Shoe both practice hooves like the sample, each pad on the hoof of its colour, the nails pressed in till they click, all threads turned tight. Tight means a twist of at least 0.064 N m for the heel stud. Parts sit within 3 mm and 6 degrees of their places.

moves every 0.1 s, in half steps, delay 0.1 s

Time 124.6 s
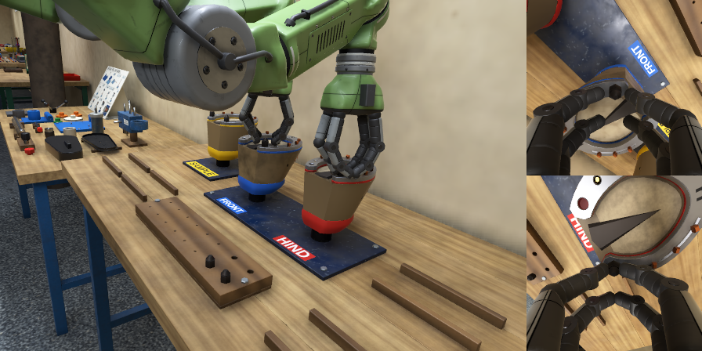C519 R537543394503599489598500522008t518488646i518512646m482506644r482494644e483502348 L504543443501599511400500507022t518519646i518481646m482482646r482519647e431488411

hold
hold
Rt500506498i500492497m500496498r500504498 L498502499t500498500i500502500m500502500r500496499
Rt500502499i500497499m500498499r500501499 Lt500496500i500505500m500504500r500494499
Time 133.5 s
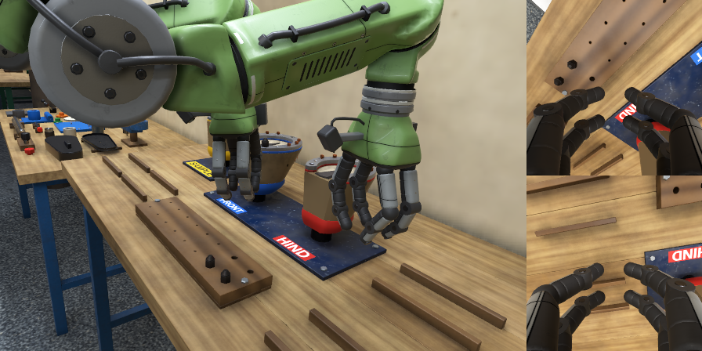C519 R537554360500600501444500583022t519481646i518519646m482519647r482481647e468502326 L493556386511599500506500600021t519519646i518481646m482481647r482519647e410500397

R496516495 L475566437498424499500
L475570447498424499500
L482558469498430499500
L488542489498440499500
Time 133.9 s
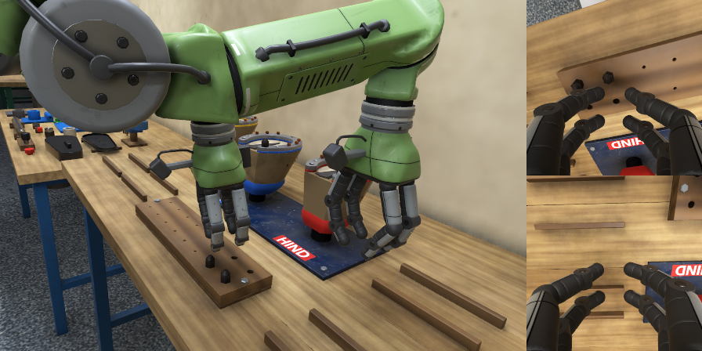C519 R537556359500600500440500580022t519481646i518519646m482519647r482481647e468503326 L488570376511599506454500589022t519519646i518481646m482481647r482519647e408502395

L493528500498464499500
L497518501500486500500
hold
hold
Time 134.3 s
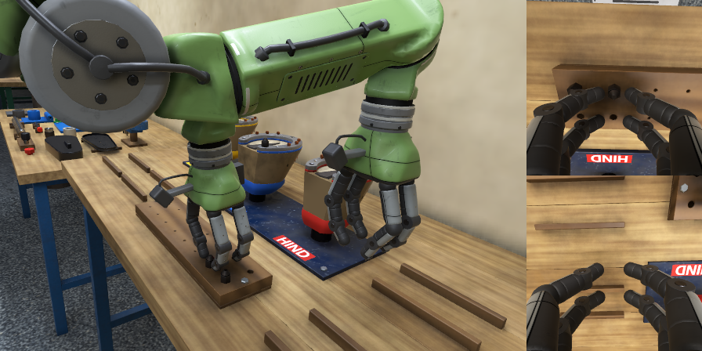C519 R537556359500600500440500580022t519481646i518519646m482519647r482481647e468503326 L488574375509599507440500580022t519519646i518481646m482481647r482519647e409502394

R497498501500498500500
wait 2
L497500501
hold
L497500501t500496500i500505500m500505500r500495500
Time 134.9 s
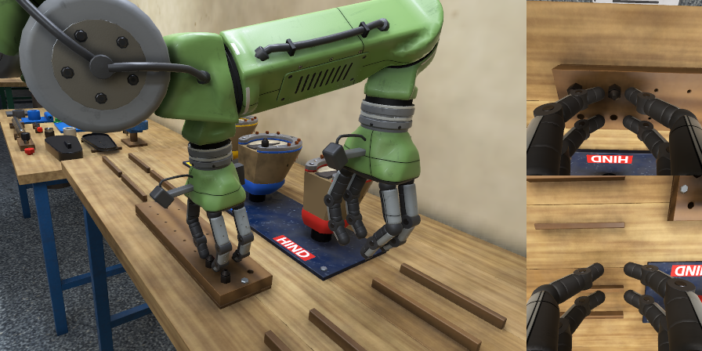C519 R537556359500600500439500580022t519481646i518519646m482519647r482481647e468503326 L488574375509599507440500580022t519519646i518481646m482481647r482519647e409503395

L497502501497500501500
L497504501t500496500m500505500r500495500
Lt500496500i500504500m500504500r500496500
Lt500494498i500511496m500511496r500490496
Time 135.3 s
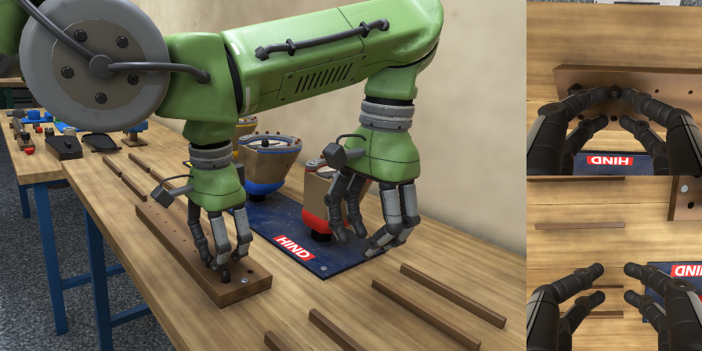C519 R537556359500600500439500580022t519481646i518519646m482519647r482481647e468503326 L488574375509599506440501580013t519514646i518486646m482487647r482513647e409503395

Lt500483493i500525488m500525488r500475488
Lt500475486i500536478m500534478r500466478
Lt500477488i500532481m500527483r500473483
R490498501501500498500 L498498499t500479489i500530483m500525485r500476485
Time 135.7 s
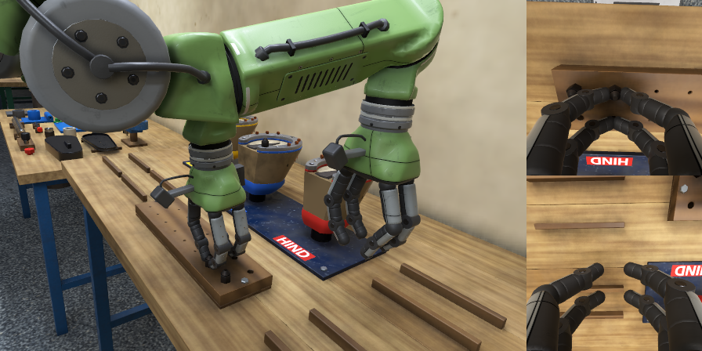C519 R537556359500600500439500580022t519481646i518519646m482519647r482481647e468503326 L488575376509599506440501580007t519512645i518489645m482495643r482505643e409503395

R476496503502500497500 L498492499t499481490i500528485m500522487r500478487
R451500508502500497500 L497482501t499481491i500527486m500521488r500479488
R423504514502500497500 L498468503t500487494i500519491m500514493r500486493
R405510516502500497500 L498452521500488500500t500493498i500511496m500506498r500494498
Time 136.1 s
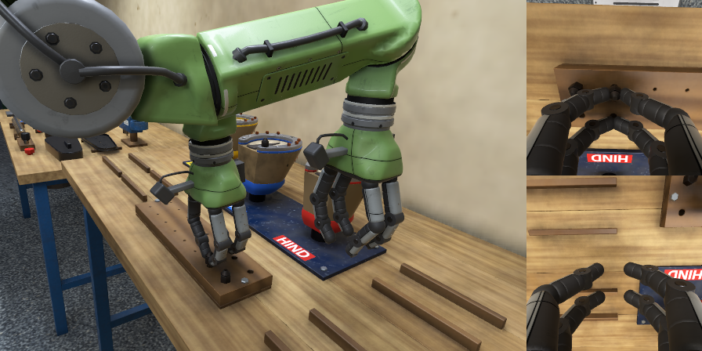C519 R528556361502600501440500580022t519481646i518519646m482519647r482481647e460504323 L488571376509599506440501580007t518512645i518489646m482495644r482505643e409502395

R402516516502500497500 L498440549500466500500m500505498r500495498
R402522516502502497500 L497434573500442500500i500510496
R407528517504500498500 L498438585502422501500t500491496i500512495m500507497r500493497
R412538516504500498500 L498444590502410501500
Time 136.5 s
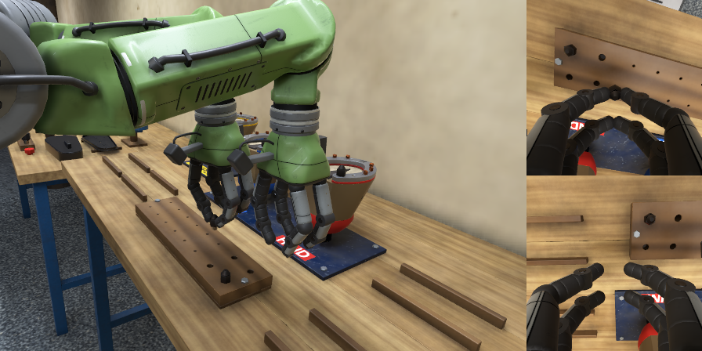C519 R508561364505600503440501580022t519481646i518519646m482519647r482481647e446506313 L487558389506599509415501552008t518513646i518488646m482494644r482506644e408497397

R418550515504500498500 L496448592502406501500
R436550510504500498500 L495450590501406503500
R463544504504500498500 L493452589501406503500
R487534501504500498500 L494456588502406501500t500491496i500513495m500508496r500492496
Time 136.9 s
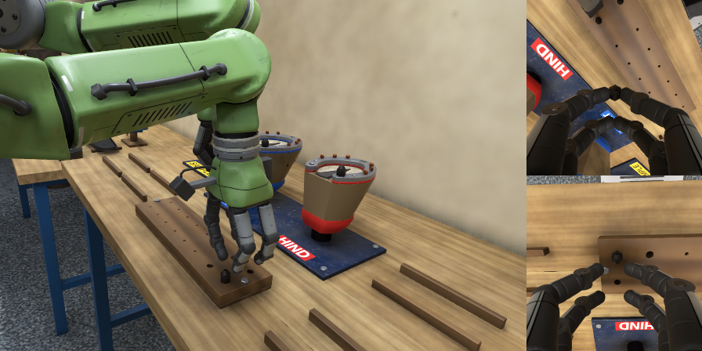C519 R495571366507600505440500580022t519481646i518519646m482519647r482481647e442507304 L486548408498600510401500486008t518512646i518488646m482494644r482506644e411491399

R496522499504500498500 L496458589502406501500
R498512499502500497500 L497460587502408501500i499512495m500507497r500493497e529474522
L498464585502408501500e531484526
Re500502500 L501468585502406501500e533480529
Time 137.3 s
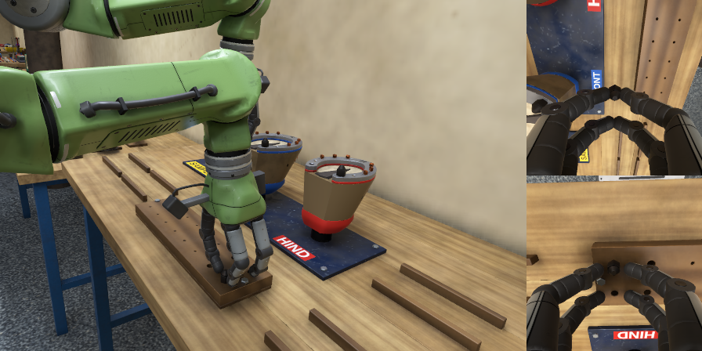C519 R495574366509599507440500580022t519481646i518519646m482519647r482481647e441507302 L486540427491599507432499427008t518512646i518488646m482494644r482506644e417485404

Re500502500 L503474586502406501500e535472533
L504482584503408499500
L505492585503408499500
L506504574503408499500
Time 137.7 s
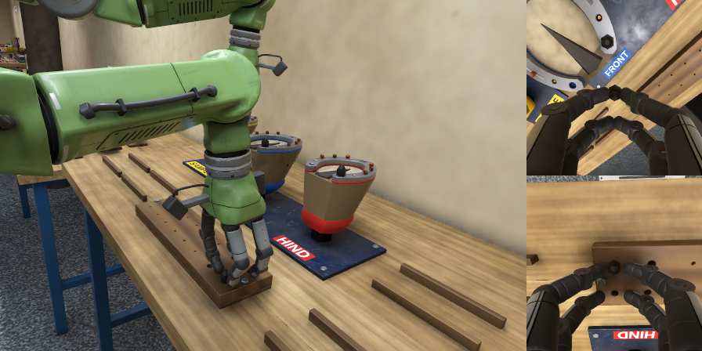C519 R495574366509599507440500580022t519481646i518519646m482519647r482481647e441507302 L487536445488599500494499400008t518512646i518488646m482494644r482506644e424479412

L506516552500406500500
L504522527501420498500
L504520508503442499500
L501512498503466499500
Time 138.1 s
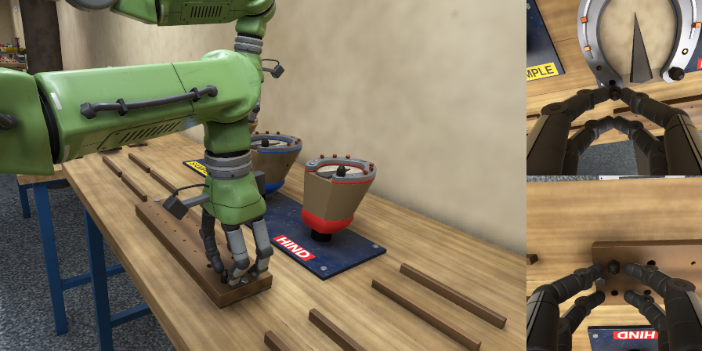C519 R495574366509599506440500580022t519481646i518519646m482519647r482481647e441507302 L488540452490599494549499413008t518512646i518488646m482494644r482506644e428476417

L499504497501484498500
Lt500494498i499508497m500503499r500497499
Lt500497499i499504499m500499500r500500501
L498500499500502500500i499505499
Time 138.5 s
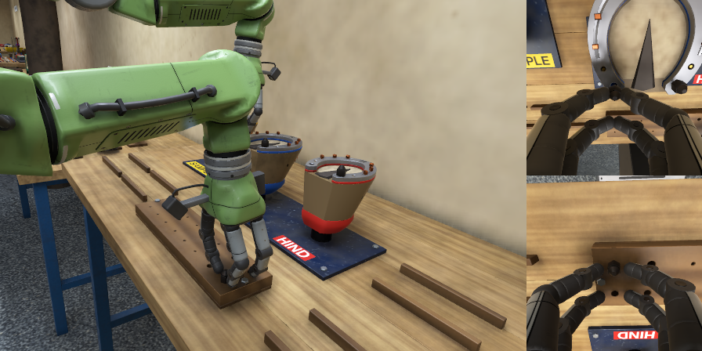C519 R495574366509599507440500580022t519481646i518519646m482519647r482481647e441507302 L488541452491599493555499417009t518513646i518488646m482493645r482507645e427477417

Rt500504501i500496501m500494500r500506500 Li499504499
R499502502 L498504496502502501500i499504499r500500499
R499504502t500505500i500495500m500494500r500506500 L498506496t500497499i499505498
R498502499t500504498i500495498m500495498r500505498 L497508498i499505498
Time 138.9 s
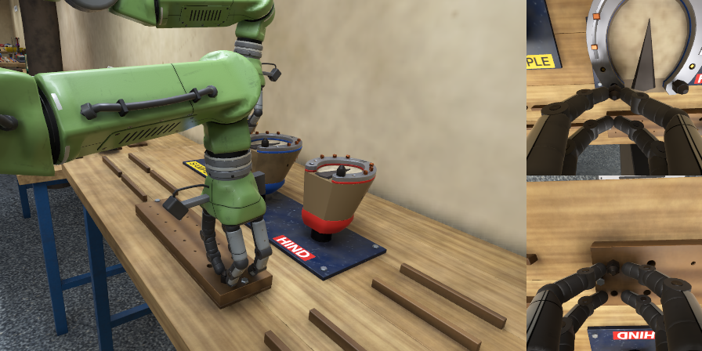C519 R495574367509599507440500580014t519485647i518515647m482514647r482486647e441508302 L488542452490599494554500416010t518513646i518487647m482492645r482507645e427477417

Rt500514494i500481492m500481492r500519492 L498506499i499505498e502512501
Rt500522489i500470483m500470483r500530483 L498508499i500506498
Rt500523488i500468482m500472483r500528483 L497506501500514500500t500496498i500507497m500502499r500498499
Rt500521489i500471484m500477486r500523486 L497504505500540500500t500495498i500509497m500504499r500496499
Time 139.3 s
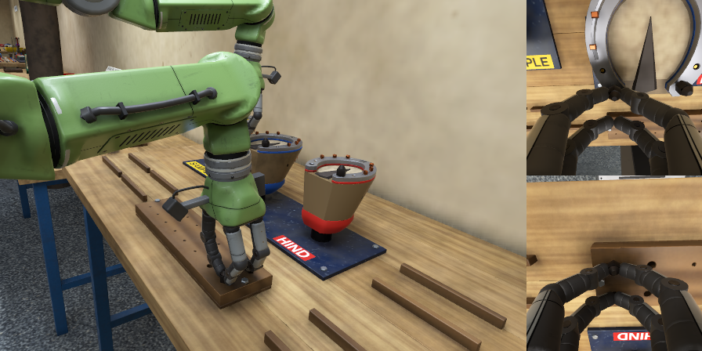C519 R495574366509599506440500580007t519489646i518512645m482505643r482495643e441508302 L488543452490599495551500414009t518513646i518487646m482493644r482507644e427479417

R500496500t500517492i500476488m500482490r500518490 L494504508500570500500t500493497i500511496m500506498r500494498
R500490500t500510496i500485494m500491496r500509496 L495504511499596502500t500490496i500515494m500510496r500490496
R500482500t500506498i500491497m500496499r500503499 L497504515499612502500t500488495i500517492m500512494r500488494
R499470502m500497499 L502504516499616502500i500518492m500513494r500487494
